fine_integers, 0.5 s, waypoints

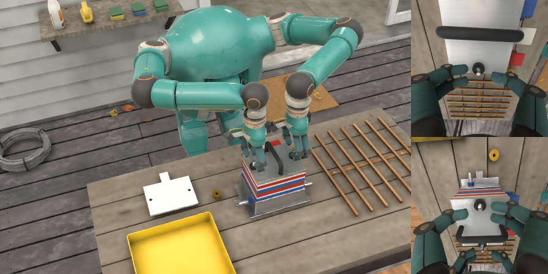R 558 -62 170, 1 0 -100, -100 1 -1, 36, tips 0 -27 130, 12 26 131, -12 26 131. L 556 62 168, 0 0 -100, -100 1 0, 36, tips 0 27 130, 12 -26 131, -12 -26 130. Base. Camera 1437 -438 1146, -71 19 -68, 31 95 -5
55839,-6190,16989,-22092,22209,-81,3560,0,-2695,12988,1151,2585,13061,-1152,2565,13083,55592,6154,16821,22122,-22294,-15,3617,0,2743,12956,1151,-2576,13077,-1152,-2592,13033,0,0,0

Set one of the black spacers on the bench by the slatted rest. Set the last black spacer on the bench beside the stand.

55848,-6184,14169,-22089,22219,-81,2757,0,-2299,12885,1151,2210,12998,-1151,2233,13020,55629,6287,14144,22128,-22284,-16,2393,0,2195,12935,1152,-2093,13050,-1152,-2099,13032,-2,55,-5
